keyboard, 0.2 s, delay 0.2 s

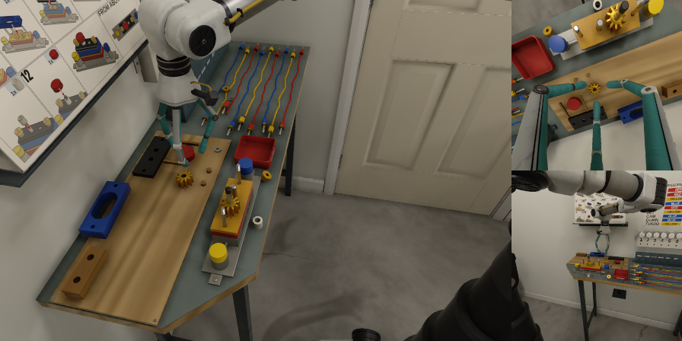R -165 543 582, -4 100 -4, -89 -5 -46, 46, tips 0 -30 199, 25 15 199, -25 15 199. Base. Camera 663, -2 72 69, 100 3 0

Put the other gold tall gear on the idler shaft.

> a6 f20 w4 q1
